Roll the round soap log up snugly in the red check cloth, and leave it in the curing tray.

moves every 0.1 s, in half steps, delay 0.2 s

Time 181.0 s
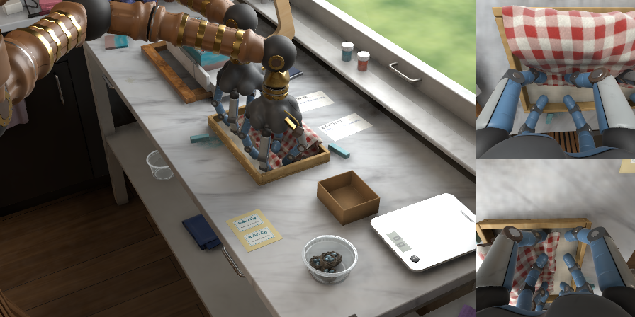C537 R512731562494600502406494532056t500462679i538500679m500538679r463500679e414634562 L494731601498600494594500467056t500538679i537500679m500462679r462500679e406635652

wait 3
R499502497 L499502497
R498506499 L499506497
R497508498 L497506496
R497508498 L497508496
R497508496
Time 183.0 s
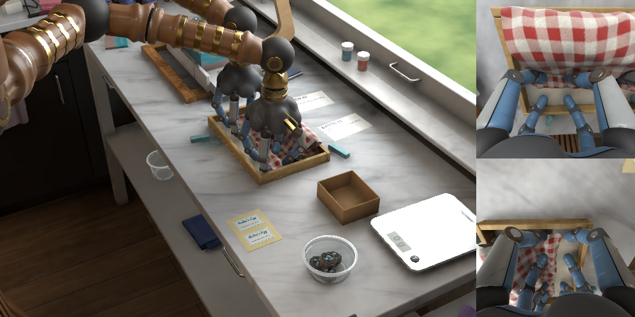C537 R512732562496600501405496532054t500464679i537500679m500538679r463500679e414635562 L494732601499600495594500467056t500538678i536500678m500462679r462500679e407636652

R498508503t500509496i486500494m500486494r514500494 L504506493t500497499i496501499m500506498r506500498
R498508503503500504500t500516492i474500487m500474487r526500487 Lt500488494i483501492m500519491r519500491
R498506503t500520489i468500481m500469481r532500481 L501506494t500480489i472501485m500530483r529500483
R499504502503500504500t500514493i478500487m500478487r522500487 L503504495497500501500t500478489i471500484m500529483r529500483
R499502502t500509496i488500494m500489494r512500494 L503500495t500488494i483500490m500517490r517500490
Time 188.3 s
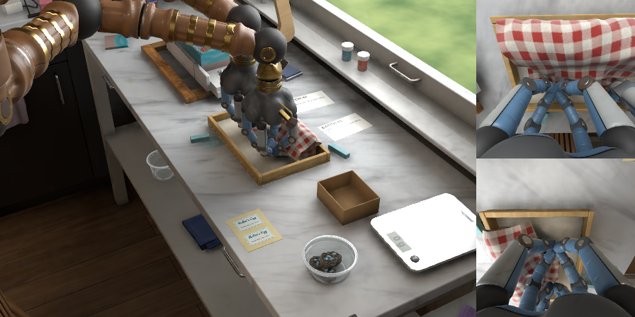C537 R510729567500600500406500533006t500486675i508500672m500511672r490501672e409633563 L497729597499600500594500467003t500513674i508502672m501490673r491500672e410632649

R479492488 L481492489500500500500
R479492488 L480492487
R481492489 L480494487
R479492488 L480494487
R479494488 L481494489
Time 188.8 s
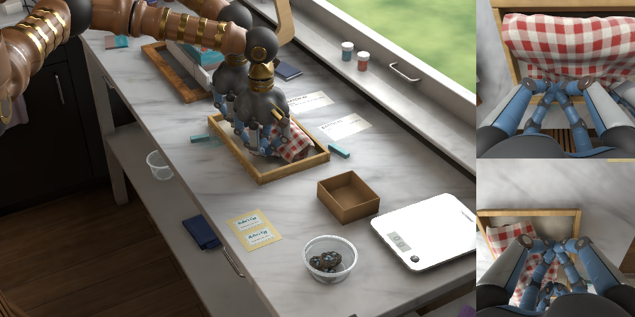C537 R506727564500600500406500533006t500486675i508500672m500511672r490501672e404632564 L492727595500600500595500467003t500513674i508502672m501490673r491500672e408631651

R485496489 L483494490
R490496492 L489496491
L494498494
L497498496
hold
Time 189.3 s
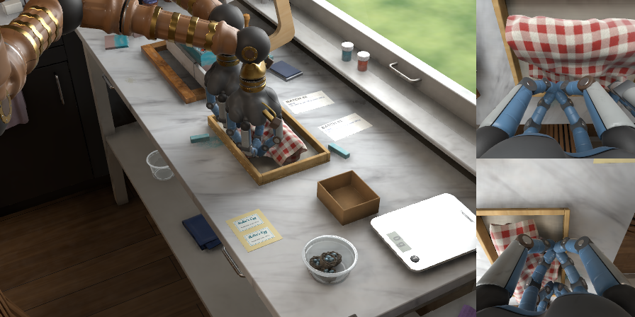C537 R502726563500600500406500533006t500486675i508500672m500511672r490501672e400631564 L488726593500600500595500467003t500513674i508502672m501490673r491500672e406630653

hold
R501494498 L501494498
R503488499 L503488499
R506482501 L506480501
R510476503500502500500 L510476503
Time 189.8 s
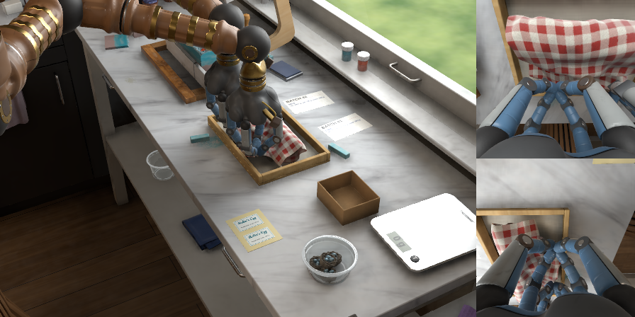C537 R502725563500600500406500533006t500486675i508500672m500511672r490501672e400630564 L488725593500600500595500467003t500513674i508502672m501490673r491500672e406630653

R512474502 L512474502
R512474502 L514474503
R514474503 L513474505
R513474505 L513474505
R513476505 L514474503
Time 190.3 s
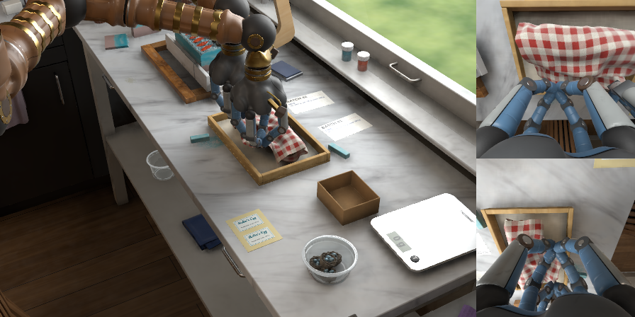C537 R505719564500600500406500534006t500486675i508500672m500511672r490501672e402627564 L491719595500600500595500467003t500513674i508502672m501490673r491500672e407626652

R514476503 L515476506
R516478504 L515480506
R516480504 L514482503
R514482503 L514482503
R511484504 L512482502
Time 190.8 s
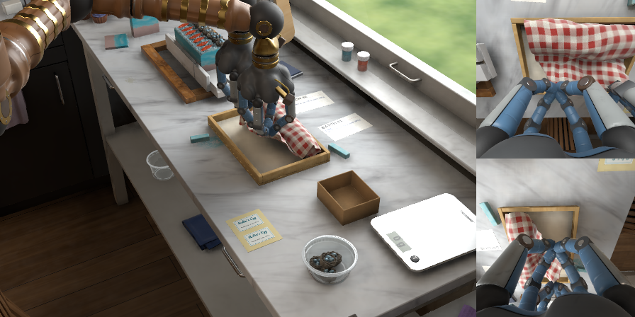C537 R509713566500600500406500534006t500486675i508500672m500511672r490501672e406624564 L496713597500600500594500467003t500513674i508502672m501490673r491500672e409623651

R508488502 L508486502
R504492500 L506492501
R503494499 L503494499
hold
hold
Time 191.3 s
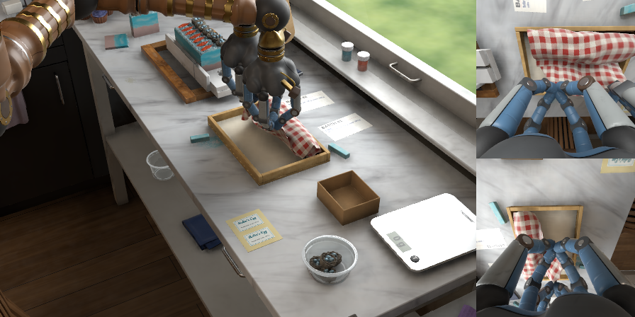C537 R512710567500600500406500534006t500486675i508500672m500511672r490501672e409622564 L499710598500600500594500467003t500513674i508502672m501490673r491500672e410621650

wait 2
R497496496 L497496498
R496492495501500498500 L495494497
R493488496 L494490494
R495486497 L494486494
R501484498500498500500 L499484497500502500500
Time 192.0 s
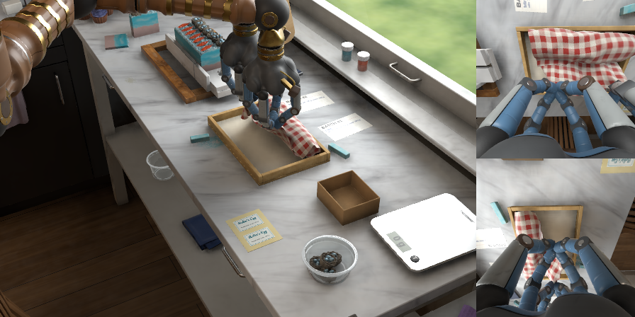C537 R512709567500600500406500534006t500486675i508500672m500511672r490501672e408622564 L498709598500600500595500467003t500513674i508502672m501490673r491500672e410621650

R509484500 L506484501
R518486505 L518486505
R525488509 L525486509
R528488511 L528488511
R528490511 L530490512
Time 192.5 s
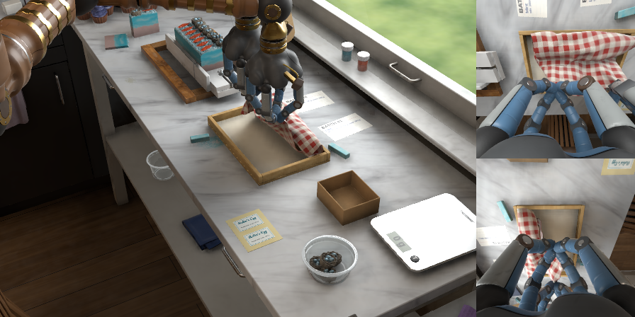C537 R514706568500600500406500533006t500486675i508500672m500511672r490501672e410620563 L500706599500600500594500467003t500513674i508502672m501490673r491500672e410619650

R530492512 L530494512
R532496513 L530496512500500500500
R532500513501500503500 L530500512499500502500
R530500512 L530502512500500504500
R523500508501500503500 L523502508
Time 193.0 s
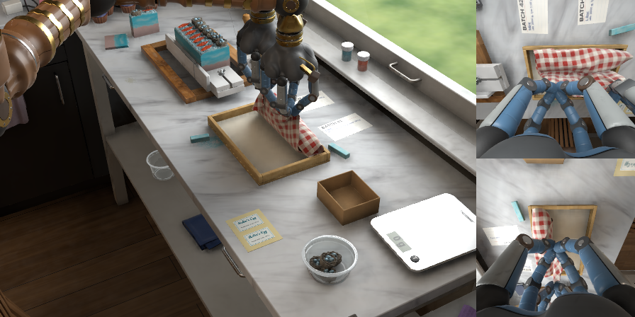C537 R523704573500600499405500533006t500486675i508500672m500511672r490501672e419620562 L509704603499600499594500467003t500513674i508502672m501490673r491500672e415619646

R514500503499500502500 L514500503499500502500
R504498500
L500496500
hold
hold
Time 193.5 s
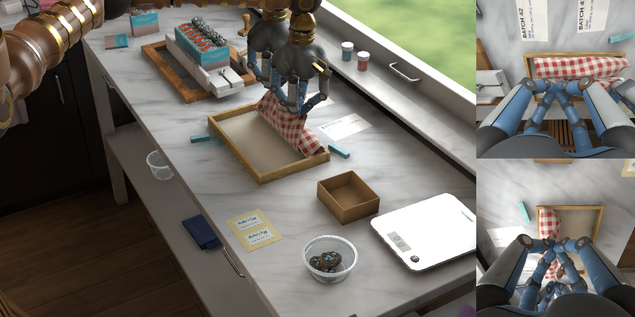C537 R528705575497600498406498533006t500486675i508500672m500511672r490501672e427621559 L514705605496600498594503466003t500513674i508502672m501490673r491500672e419620642

hold
hold
hold
L497498496
hold
R501498498 L499498497
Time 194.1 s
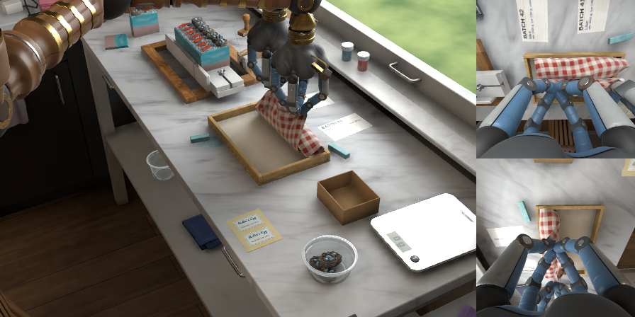C537 R528705575497600499406498533006t500486675i508500672m500511672r490501672e427621559 L514705606497600498594503466003t500513674i508502672m501490673r491500672e419620642

R506500501501500503500 L504500500
R511504504500500504500 L511504504498498503500
R519508506497500505500 L519508506499498506500
R522512510496500507500 L522510510499500506500
R521512512498500508500 L519512511496500507500
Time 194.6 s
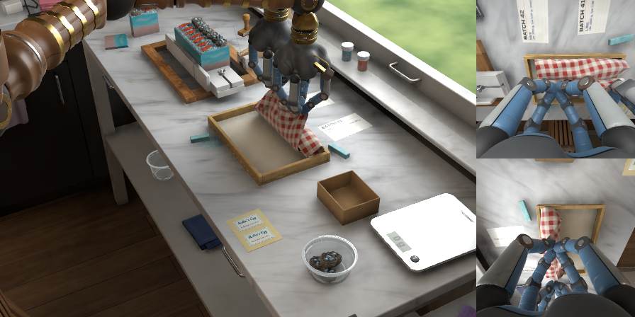C537 R529705576496600499406497533006t500486675i508500672m500511672r490501672e430621558 L515705606496600498594503467003t500513674i508502672m501490673r491500672e420621641

R519514511498500508500 L517512510496500507500
R517514510498500508500 L516514511498500508500
R516516511498500508500 L516516511498500508500
R515518511497500510500 L516518509498500508500
R514520508497500510500 L513520510498500508500
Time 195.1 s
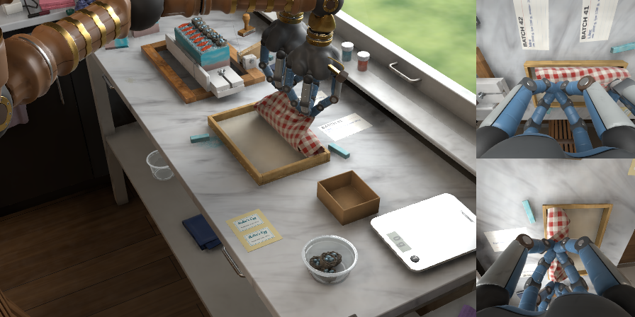C537 R535710580488599494406490533006t500486675i508500672m500511673r490501672e444625552 L521709610488599494594510467003t500513674i508502672m501490673r491500672e427625633

R510520506498500508500 L510520508498500508500
R507518504498500508500 L506518506496500507500
R503516502499500506500i481500487 L503516502496500507500
R501514498500502504500 L502514501
R497508498 L498510499501500503500
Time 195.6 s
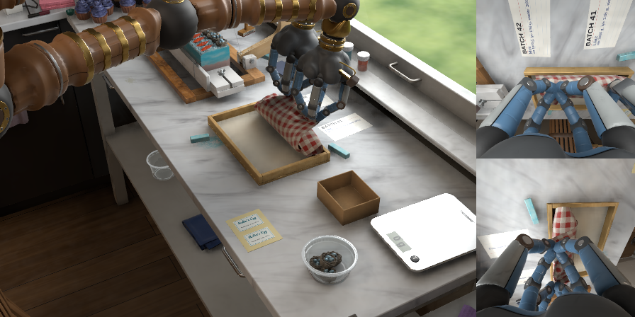C537 R539715583479597489407484533006t500486675i508500672m500511673r490501672e462630540 L525715613480597490593516466003t500513674i508502672m501490673r491500672e435630623

R496502495503500502500 L497504498
R494500494 L497500498
hold
hold
hold
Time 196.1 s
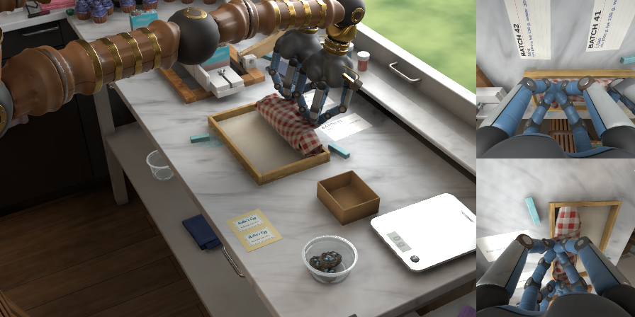C537 R540718584476597489408481534006t500486675i508500672m500511673r490501672e471633532 L525718613477597489592518466003t500513674i508502672m501490673r491500672e438632618

hold
hold
L495496497
hold
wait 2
Rt500514491i484500488m500482488r517499488 Lt500488492i485498489m499518487r517500488
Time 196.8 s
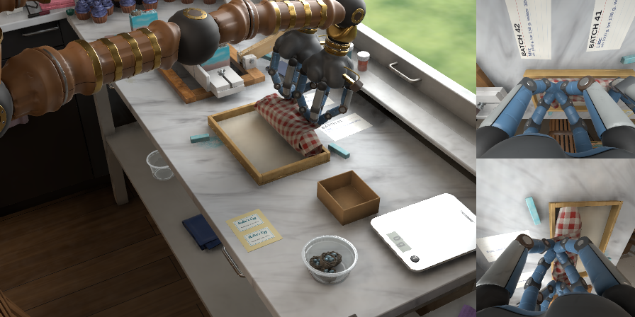C537 R540718584476597490408481534006t500486675i508500672m500511673r490501672e471634532 L525718614477597489592518466003t500513674i508502672m501490673r491500672e437632618

R494498490499500497500t500500497i500500497m500497497r502499497 L497498498t500501498i500498498m499502496r501500497
Rt500484502i521500505m500517504r481499504 L497500501501500498500t500516503i520498505m499481504r481500505
R496498491502500497500t500477504i527501507m500526506r473499506 L498500503502500497500t500519504i528498507m499473506r473500506
R497498489502500497500t500479504i527501507m500525506r475500506 L498498503502500497500t500521505i526499507m500476506r474499507
R496498491502500497500t500490502i515500503m500514503 L497498501502500497500r485500503
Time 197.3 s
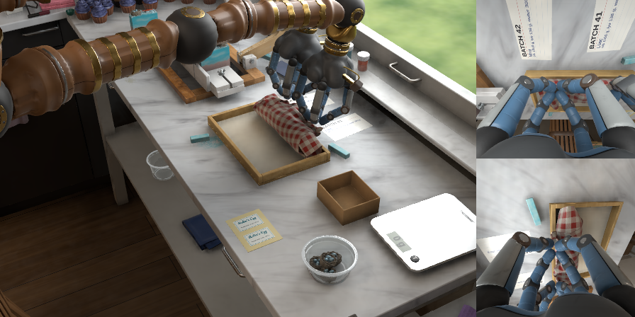C537 R541718584477597489408482534022t500477676i517499674m500519674r482500674e470633533 L525718614478597490592518466021t500522675i518500674m500481674r482500674e437632619

R500498488500500496500r495500501 L499500502502500497500r494500501
R500498491500500496500 L499500502
R500498491502500497500 L499498502500500496500
R500498491502500497500 L499498502
R500498491501500494500 L497498505502500497500
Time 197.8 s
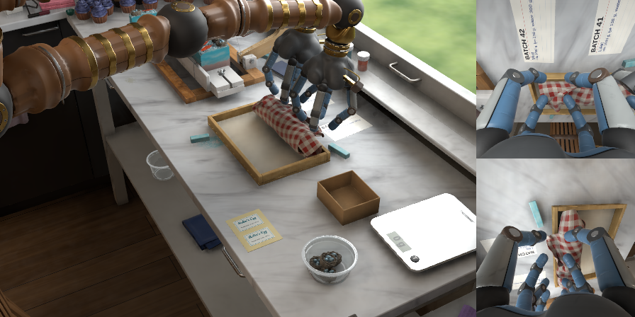C537 R542719583481598491407485534056t500462679i538500679m500538679r462500678e465632537 L526719616480598491593516467056t500538679i538500679m500462679r462500679e436632621

R502496492501500494500 L500496504503500495500
R505492491504500493500 L501492507504500493500
R509486489505500491500 L501486507505500491500
R504474489505500491500 L497474505506500490500
R499462486504500489500 L493460501504500489500
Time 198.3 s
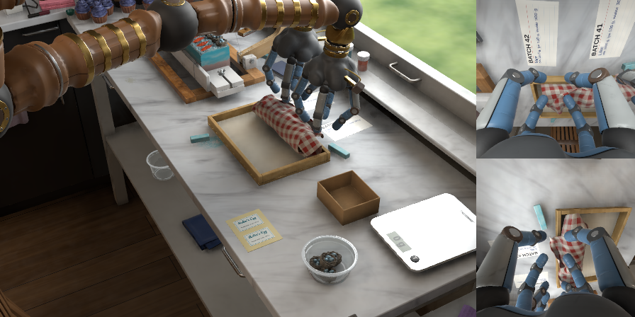C537 R544718582486599493406489533056t500462679i538500679m500538679r462500679e460631542 L527718618485599493594512467056t500538679i538500679m500462679r462500679e434631625

R490450485503500490500 L488450498503500490500
R485446485502500492500 L485446494504500493500
R489458487501500494500 L489458491503500495500
R493472487500500496500 L493472492t500503500i503500500m500497500r497500500
R497484480 L497486489t500507500i507500500m500493500r493500500
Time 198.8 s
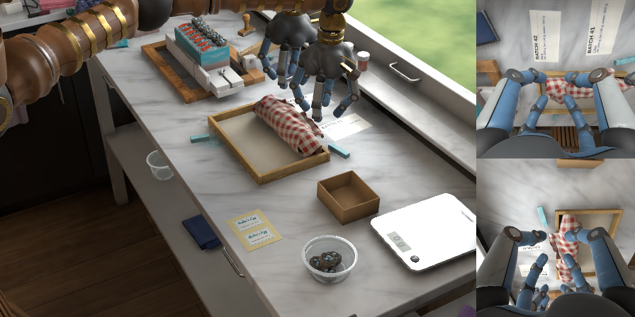C537 R543707579494600497406496533056t500462679i538500679m500538679r462500679e448624550 L525707619494600498594505467056t500538679i538500679m500462679r462500679e426623635

R497488469501500498500 L497494485500500500500t500506500
R492482448 L492498473501500498500
R489476430501500498500 L487496465
R490474419500500496500 L486494460502500497500
R490474415 L487496458
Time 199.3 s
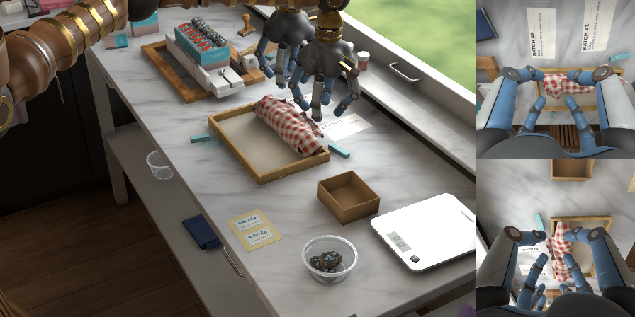C537 R542702572496600498406497533056t500462679i538500679m500538679r462500679e441620554 L524705615495600498594504467069t500544679i544500679m500456679r456500679e425621637

R490474412499500497500 L488498459501500498500
R492476411501500498500 L491498458499500497500
R493480407e504498497 L490498460499500497500
R493482402498500499500 L487496461501500498500
R493484402 L488496464501500498500
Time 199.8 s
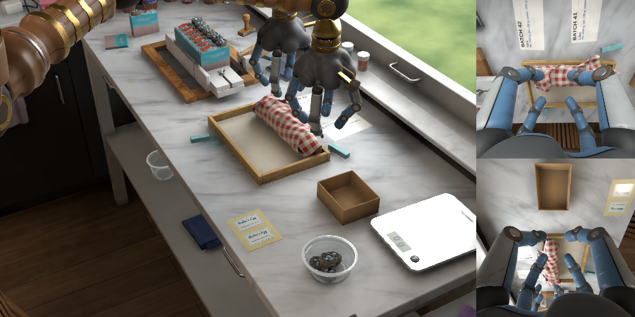C537 R540696549500600500406500533056t500462679i538500679m500538679r462500679e435614556 L521704605498600499594501467069t500545679i545500679m500455679r455500679e423619638

R494484400 L491498470
R495486399 L495498481
R493486398 L497498489
R492486399 L498498495
R492486399
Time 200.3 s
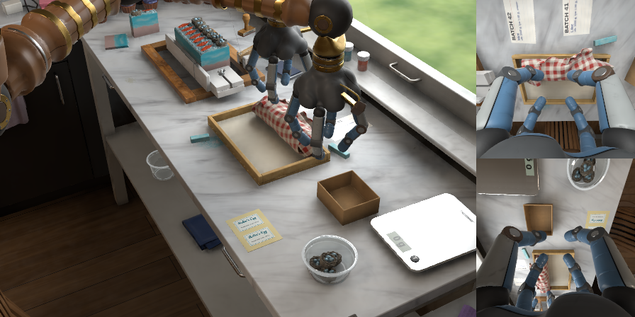C537 R538691519501600500406501533056t500462679i538500679m500538679r462500679e438611555 L519704597500600500594500467069t500545679i545500679m500455679r455500679e424618638

R492486404
R494488412
R496490434
R497494457
R497496477
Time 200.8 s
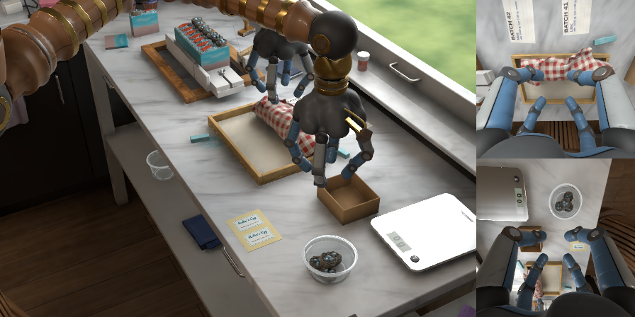C537 R536688495501600500406500533056t500462679i538500679m500538679r462500679e447608550 L519704596499600500594500467069t500545679i545500679m500455679r455500679e424618638

hold
hold
hold
hold
hold
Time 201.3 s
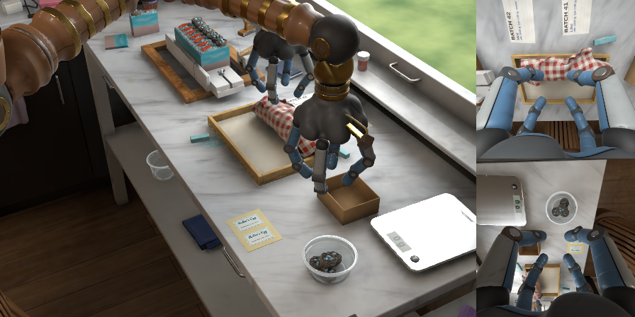C537 R536687489500600500406500533056t500462679i538500679m500538679r462500679e449607548 L519704597499600500594500467069t500545679i545500679m500455679r455500679e424618638

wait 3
L497510494505500491500
L495522488509500484500e490516513
L491534483512500479500
L490544481513500473500
L493544487511500476500
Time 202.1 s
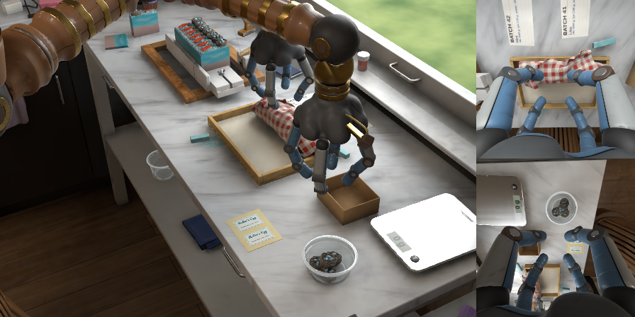C537 R536687489500600500406500533056t500462679i538500679m500538679r462500679e449607548 L519706596505600503594496467069t500545679i545500679m500455679r455500679e422619639

L497538496506500485500
L502526505503502490500
L498516515
L496504523501500498500
L493494528
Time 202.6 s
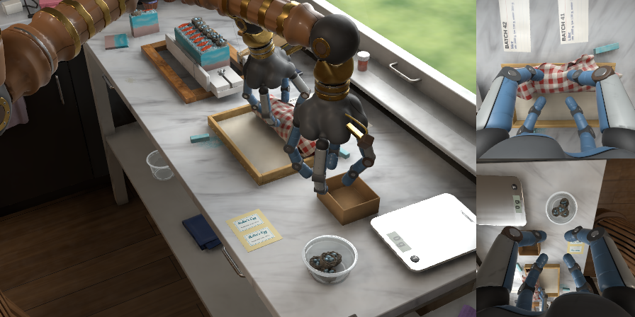C537 R536687489500600500406500533056t500462679i538500679m500538679r462500679e449607548 L519717594523597511592482466069t500545679i545500679m500455679r455500679e418623643

L493490528
L496490528
L501490528
L503490527499500502500
L502490529
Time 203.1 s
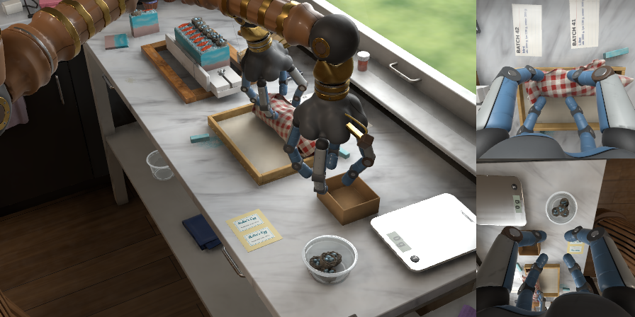C537 R535687490500600500406500533056t500462679i538500679m500538679r462500679e449607548 L518717603524597511592481466069t500545679i545500679m500455679r455500679e414622647

L502490529499500502500
L503492527498500503500
L505494528
L506492526500500504500
L506488522499500506500
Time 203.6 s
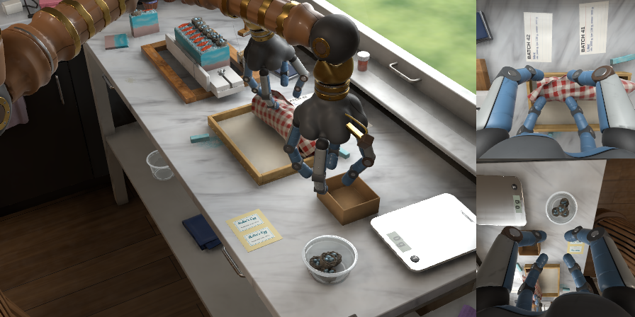C537 R536687490500600500406500533056t500462679i538500679m500538679r462500679e449607548 L519715611521597510593483466069t500545679i545500679m500455679r454500679e412622648

L509476509495500509500r503500499
L510466499495498509500t500503500i503500500m500497500r501500499
L505466475498498508500t500508500i508500500m500492500r494500500
L499474449500500504500t500510500i510500500m500489500r490500500
L494482433t500508500
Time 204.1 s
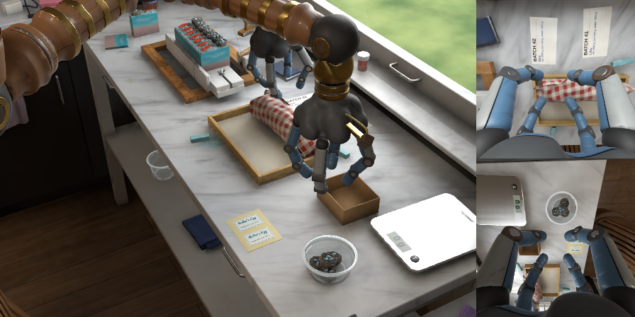C537 R536687490500600499406500533056t500462679i538500679m500538679r462500679e449607548 L521709615514599506594489467073t500546679i546500679m500454679r454500679e414620647

L492486432
L494488442r498500500
L496492459
L497496477
hold
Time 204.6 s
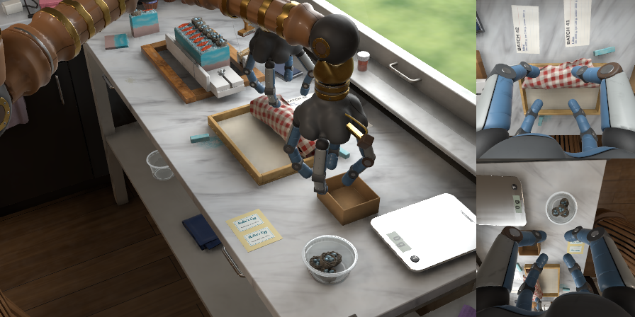C537 R536687489500600500406500533056t500462679i538500679m500538679r462500679e449607548 L520705599513599507594490467092t500556679i555500679m500444679r445500679e419617642

hold
hold
L498508495501500498500t500502500i503500500m500498500r497500500
L498520487502500497500t500503500i504500500m500497500r496500500
L496532482501500494500m500497500
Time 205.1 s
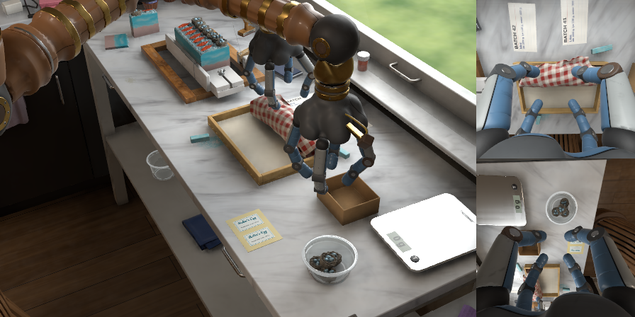C537 R536687490500600500406500533056t500462679i538500679m500538679r462500679e449607548 L520705597513599507594490467092t500556679i555500679m500444679r445500679e420617641

L497540480502502492500
L499544481503502490500
L500540484502500492500
L500534491503500495500
L504530497
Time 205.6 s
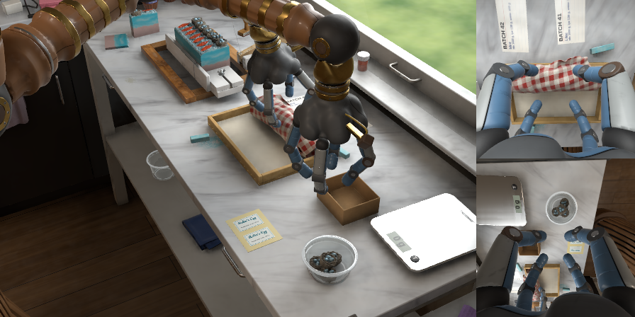C537 R536687489500600500406500533056t500462679i538500679m500538679r462500679e449607548 L520716593519598509593484466098t500559679i559500679m500441679r441500679e420621641

L504528500501500498500
L504524500
L503520499501500498500
L503516499
L501512498
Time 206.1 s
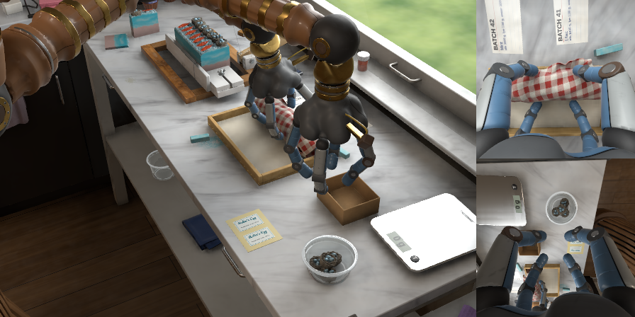C537 R536687489500600500406500533056t500462679i538500679m500538679r462500679e449607548 L522724593521597510593483466098t500559679i559500679m500441679r441500679e422626640

L500508500
hold
hold
Lt500497500i497500500m500503500r503500500
Lt500495500i495500500m500505500r505500500
Lt500494500i495500500m500505500
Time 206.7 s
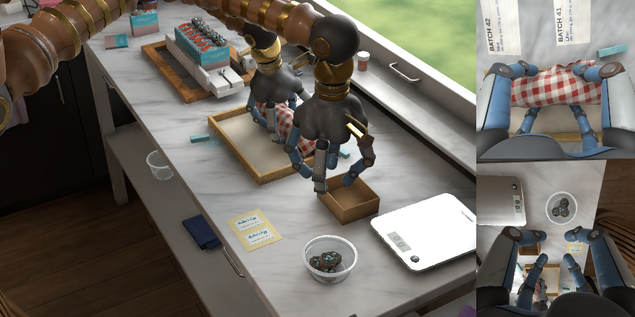C537 R536687489500600500406500533056t500462679i538500679m500538679r462500679e449607548 L522727593522597510592483466098t500559679i559500679m500441679r441500679e422628639

Li495500500m500505500r505500500
Lt500496499i495500499m501506499r505500499
Lt500492498i490500498m501511498r510501498
Lt500489497i486499496m501515496r514501496
L495498497r513502497
L493500496r513503497
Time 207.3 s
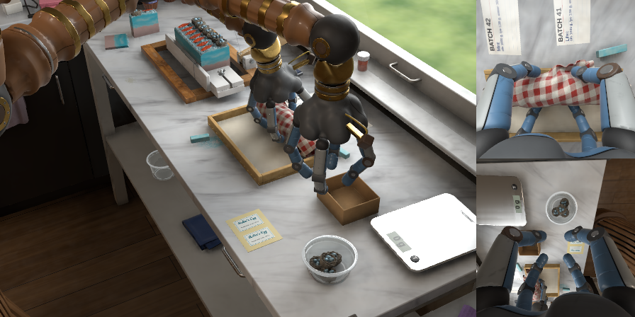C537 R536687489500600500406500533056t500462679i538500679m500538679r462500679e449607548 L522727593522597510593483466090t500555679i554502679m498445679r445498679e422628639

L490500494
L484500491499500502500
L479500488498500503500
L477500487497500505500
L476500489497500505500i489495498
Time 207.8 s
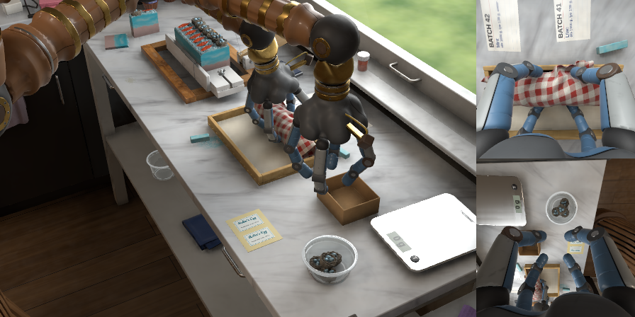C537 R536687489500600500406500533056t500462679i538500679m500538679r462500679e449607548 L520727592522597510593483466084t500553679i552505678m496449678r447496678e421628640

L476500489497500505500
L476500489497500505500m504509498
L481500489497500505500
L486500492
L490500492498500503500i490495498r511505498
